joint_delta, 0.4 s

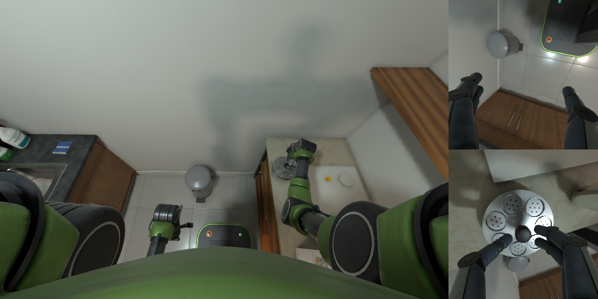R joints 21 12 74 8 -57 163, 529 -386 916, -19 2 -98, -97 12 19, 35, tips 0 -26 145, 12 26 146, -12 26 146. L joints -3 -44 125 0 -105 9, 173 231 953, 27 9 -96, -96 -6 -28, 126, tips 0 75 145, 12 -74 147, -12 -74 147. Torso joints 832. Base. Camera 98 1 1821, 50 1 -87, 3 -100 0

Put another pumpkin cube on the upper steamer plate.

R584494550552464350501t500499500i500500500m500500500 L498500500501500502500i500500500m500500500 B500500500
